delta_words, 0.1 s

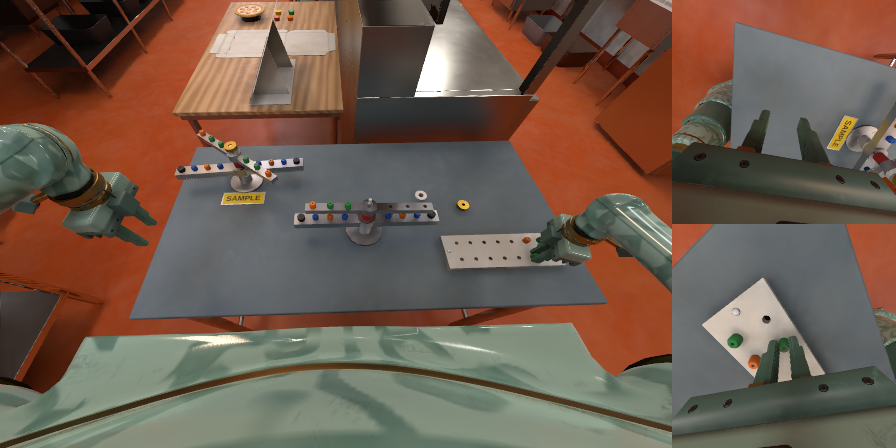R 548 587 250, 1 100 0, -31 1 -95, 15. L -404 429 238, 2 100 0, -4 0 100, 39. Base. Camera 616, 0 86 51, 100 0 0

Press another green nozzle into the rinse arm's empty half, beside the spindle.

R up 11 close 15 L right 0 B500500500
